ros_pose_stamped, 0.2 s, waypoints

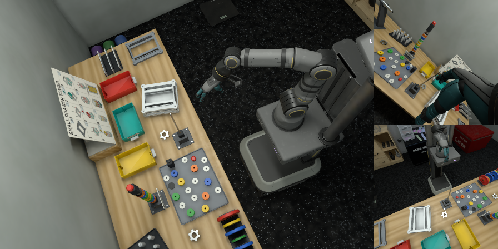R 377 -139 1162, 0 0 -100, 100 0 0, 81, tips 13 -10 103, 18 89 104, 3 90 105. Base. Camera 507 430 2268, 1 -40 -92, -93 34 -16
pose: {position: {x: 0.3775, y: -0.1387, z: 1.1622}, orientation: {x: 0.707, y: 0.707, z: 0.001, w: 0.001}}
gripper: {position: 0.0806}
thumb: {thumb_x: 0.0126, thumb_y: -0.0103, thumb_z: 0.1033}
index: {index_x: 0.0178, index_y: 0.0890, index_z: 0.1043}
middle: {middle_x: 0.0034, middle_y: 0.0896, middle_z: 0.1053}
base: {forward: 0.0000, left: 0.0000, turn_left: 0.000}

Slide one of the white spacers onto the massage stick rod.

pose: {position: {x: 0.3779, y: -0.1378, z: 1.1622}, orientation: {x: 0.707, y: 0.707, z: 0.000, w: 0.000}}
base: {forward: 0.1087, left: 0.0386, turn_left: 0.021}
